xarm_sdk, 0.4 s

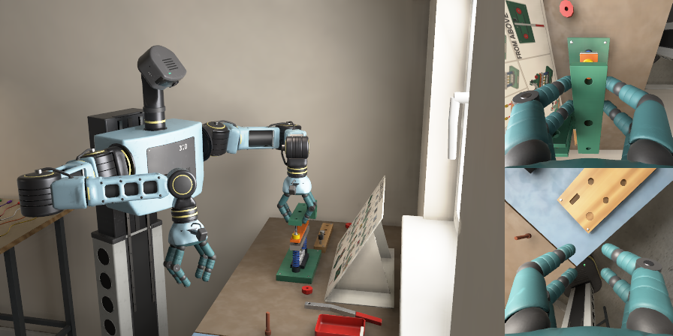R 443 -277 991, 16 -6 -98, -34 -94 1, 31, tips 19 -24 131, 19 24 131, -19 24 131, -19 -24 131. L 393 244 970, -1 2 -100, -92 -38 0, 33, tips 19 25 129, 19 -25 130, -19 -25 131, -19 25 130. Base. Camera 1299 -1157 1581, -59 77 -26, 80 60 -2
right.set_servo_cartesian([443.3, -277.0, 991.1, 179.7, -9.9, -20.0])
right.set_gripper_position(240)
right.move_thumb(18.6, -24.0, 130.8)
right.move_index(18.6, 23.7, 131.2)
right.move_middle(-18.6, 24.4, 131.0)
right.move_ring(-18.6, -24.0, 130.9)
left.set_servo_cartesian([393.2, 244.5, 970.1, 180.0, 0.9, -67.5])
left.set_gripper_position(254)
left.move_thumb(18.6, 24.5, 129.5)
left.move_index(18.6, -25.1, 130.2)
left.move_middle(-18.6, -24.9, 130.6)
left.move_ring(-18.6, 24.8, 130.4)
base.move(0.0, 0.0, 0.0)

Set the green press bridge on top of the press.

right.set_servo_cartesian([443.1, -277.2, 991.1, 179.7, -9.9, -20.0])
right.set_gripper_position(242)
right.move_thumb(18.6, -24.1, 130.9)
right.move_index(18.6, 24.0, 131.3)
right.move_middle(-18.6, 24.2, 131.4)
right.move_ring(-18.6, -23.9, 130.8)
left.set_servo_cartesian([394.0, 244.0, 962.7, 179.9, 1.0, -67.5])
left.set_gripper_position(140)
left.move_thumb(18.6, 5.5, 123.5)
left.move_index(18.6, 7.9, 116.1)
left.move_middle(-18.6, 8.1, 115.4)
left.move_ring(-18.6, -8.2, 115.4)
base.move(0.1, 0.0, 0.0)
